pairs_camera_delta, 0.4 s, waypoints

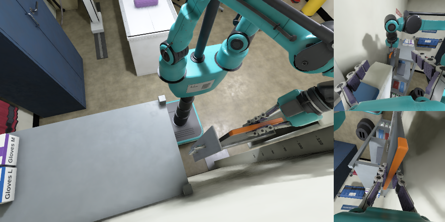R 270 56 495, -47 47 75, 26 88 -39, 13. L 551 -127 430, -82 54 -18, -55 -83 6, 116. Camera 626, 3 -39 -92

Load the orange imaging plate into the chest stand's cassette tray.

R: position x=+0 y=+24 z=+56 rotation rx=+0.0 ry=+0.4 rz=-0.2 grip=-12 | L: position x=+0 y=+0 z=+0 rotation rx=+0.0 ry=+0.1 rz=+0.0
